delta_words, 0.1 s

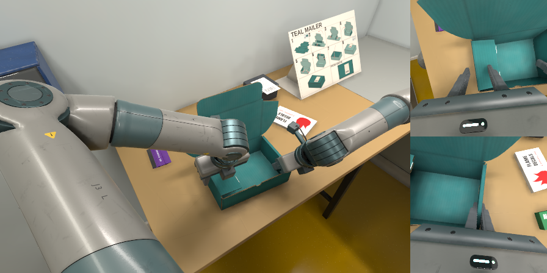R 209 666 511, -21 85 48, 92 0 40, 9. L -7 600 425, -14 94 31, 92 0 39, 54. Base. Camera 692, -4 71 71, 100 6 0

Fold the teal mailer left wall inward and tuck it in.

R right 1 down 10 away 1 cw 1 close 9 L right 10 down 16 tipaway 7 tipleft 3 close 5 B500500500
